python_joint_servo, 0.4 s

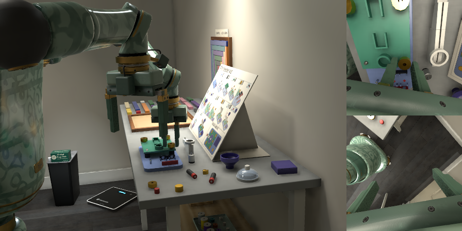R joints 112 43 -94 114 136 -110 43, 445 -173 216, 0 0 -100, 89 -46 0, 110. L joints 114 38 -130 99 116 -69 157, 501 234 56, 0 0 -100, 99 -12 0, 28. Torso joints 288. Base. Camera 532 -935 414, -2 97 -22, 100 0 -5
right.servo_j([1.954, 0.752, -1.647, 1.987, 2.368, -1.922, 0.752])
right.gripper.move(0.110)
left.servo_j([1.984, 0.671, -2.262, 1.732, 2.027, -1.201, 2.742])
left.gripper.move(0.028)
torso.move(0.288)
base.move(0.000, 0.000, 0.000)

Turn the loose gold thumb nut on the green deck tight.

right.servo_j([1.953, 0.752, -1.647, 1.986, 2.368, -1.922, 0.751])
left.servo_j([1.924, 0.705, -2.173, 1.730, 1.997, -1.271, 2.223])
left.gripper.move(0.000)
